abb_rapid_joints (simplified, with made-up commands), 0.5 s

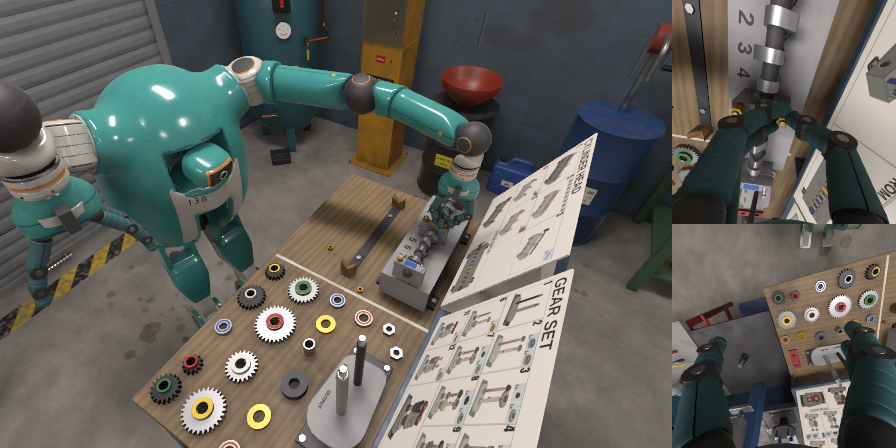R joints 125 85 -84 96 -62 107 131, 418 -319 1205, 0 0 -100, 0 100 0, 126, tips 0 -75 146, 12 74 147, -12 74 147. L joints 97 47 -83 32 -78 89 26, 638 353 974, 0 -2 -100, 93 36 -1, 0, tips 0 10 145, 12 -2 144, -12 -13 146. Torso joints 472. Base. Camera 901 -341 1629, -49 53 -70, 73 69 1
T_ROB_R: MoveAbsJ [125.2,85.0,-83.8,95.7,-62.1,107.0,130.5], v10, fine, tool0;
T_ROB_R: g_MoveTo 126.1;
T_ROB_R: Set_thumb [0.0,-74.9,145.6];
T_ROB_R: Set_index [11.5,73.6,146.7];
T_ROB_R: Set_middle [-11.5,73.6,146.7];
T_ROB_L: MoveAbsJ [97.4,47.2,-83.1,32.0,-78.1,89.1,26.0], v10, fine, tool0;
T_ROB_L: g_MoveTo 0.0;
T_ROB_L: Set_thumb [0.0,9.8,144.6];
T_ROB_L: Set_index [11.5,-1.5,143.6];
T_ROB_L: Set_middle [-11.5,-12.6,146.5];
Set_torso [471.9];
Set_base [0.0,0.0,0.0];

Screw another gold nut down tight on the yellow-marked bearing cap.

T_ROB_L: MoveAbsJ [97.5,43.5,-81.4,24.9,-80.1,90.5,-39.9], v60, fine, tool0;
T_ROB_L: Set_thumb [0.0,1.7,140.8];
T_ROB_L: Set_index [11.5,-0.5,143.1];
T_ROB_L: Set_middle [-11.5,-3.3,142.6];
Set_base [-0.1,0.2,0.0];
